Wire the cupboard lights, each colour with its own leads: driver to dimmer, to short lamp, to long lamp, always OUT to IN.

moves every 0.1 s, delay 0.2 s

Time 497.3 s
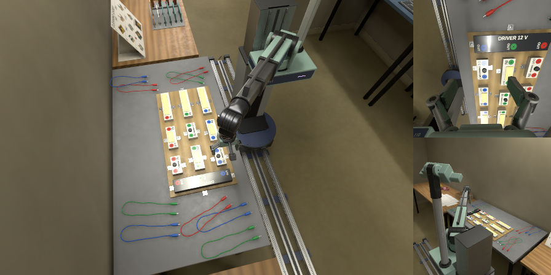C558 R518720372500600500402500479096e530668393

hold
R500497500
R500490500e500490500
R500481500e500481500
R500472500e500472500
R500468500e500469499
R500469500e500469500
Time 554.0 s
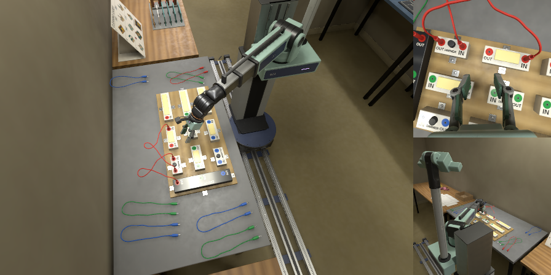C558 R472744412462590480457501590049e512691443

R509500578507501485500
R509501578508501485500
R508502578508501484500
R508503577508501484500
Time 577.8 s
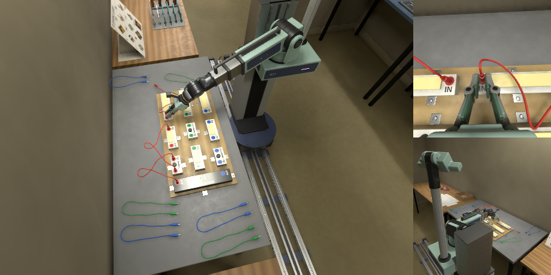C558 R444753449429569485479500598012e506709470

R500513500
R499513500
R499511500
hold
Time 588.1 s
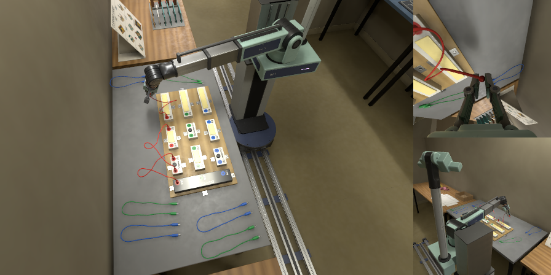C558 R421732466470590530408464514012e461680458

R521485442482520506500
R524487442482520505500
R527488443482520505500
R530491444483520506500
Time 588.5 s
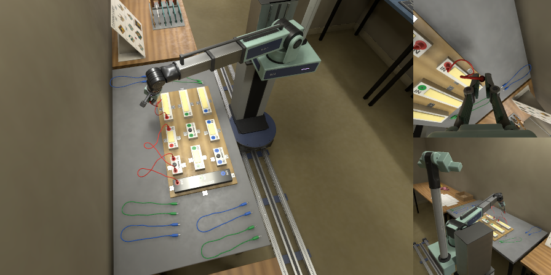C558 R427726446468593519418463543012e467675448

R533494445483520506500
R536497447483520506500
R539501449482520506500
R542506452482520506500
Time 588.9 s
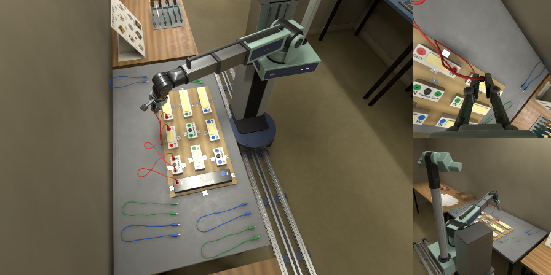C558 R437724428465593509432468566012e477673438

R544511456482520506500
R546518461482520506500
R546526466482520506500
R543536473482520506500
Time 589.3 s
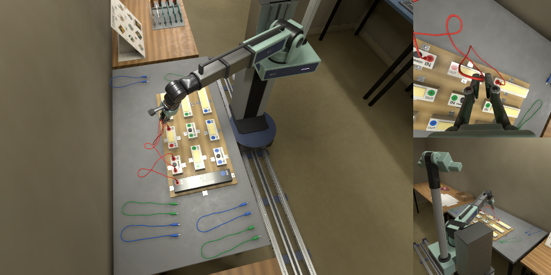C558 R450727414459591499450478584012e492676430

R538543480482520506500
R529547487484518505500
R518545492486516504500
R499536494490511503500
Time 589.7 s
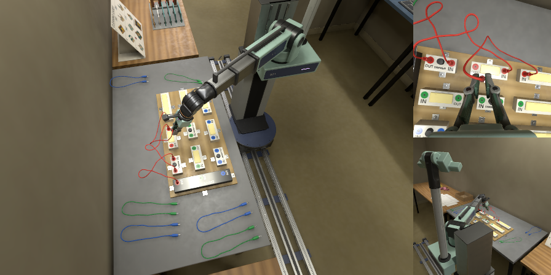C558 R461737407453588493468490594012e507689428

R482524493
R469514492
R465507492
R473503494
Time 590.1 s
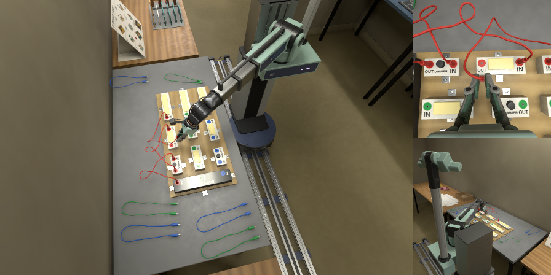C558 R461748404449585490480500598012e506698428

hold
hold
hold
hold
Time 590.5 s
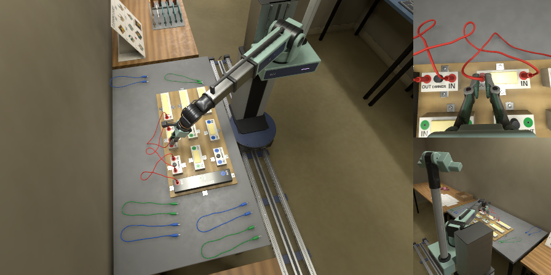C558 R453749403449585490480500598012e500698426

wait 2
R500504500
R500507500
R500508500
R500507500
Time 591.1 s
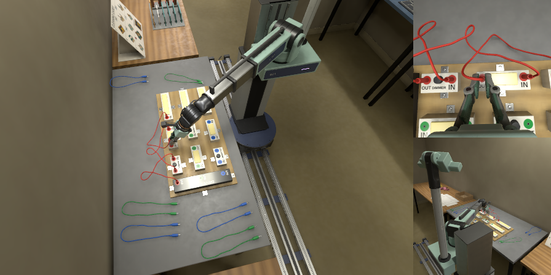C558 R453750403449585490480500598012e500699426

R500506500
R500505500
R500504500
hold
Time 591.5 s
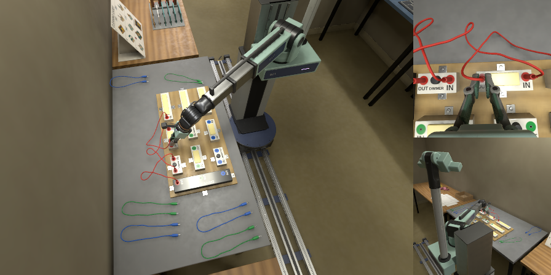C558 R453752403449585490480500598012e500701426

hold
R499501500
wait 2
R499504500
R499508500
R499511500
R499513500
